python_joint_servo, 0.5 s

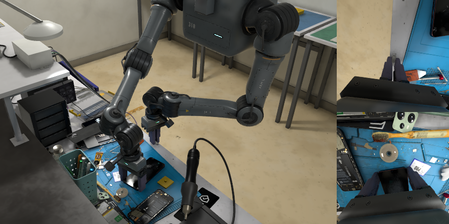R joints 44 -12 -46 40 -68 -65 -86, 487 71 17, 0 0 -100, 23 -97 0, 75. L joints -1 -2 -47 95 -19 -96 -30, 278 -69 13, 0 0 -100, 99 -10 0, 10. Torso joints 469. Base. Camera 946 801 910, -53 -63 -57, -76 64 1
right.servo_j([0.773, -0.207, -0.803, 0.691, -1.180, -1.126, -1.498])
right.gripper.move(0.075)
left.servo_j([-0.020, -0.032, -0.829, 1.667, -0.331, -1.681, -0.517])
left.gripper.move(0.010)
torso.move(0.469)
base.move(0.000, 0.000, 0.000)

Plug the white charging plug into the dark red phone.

right.servo_j([0.774, -0.209, -0.802, 0.686, -1.180, -1.125, -1.500])
right.gripper.move(0.066)
left.servo_j([-0.034, -0.038, -0.807, 1.705, -0.352, -1.716, -0.554])
left.gripper.move(0.000)
base.move(0.000, 0.000, 0.001)
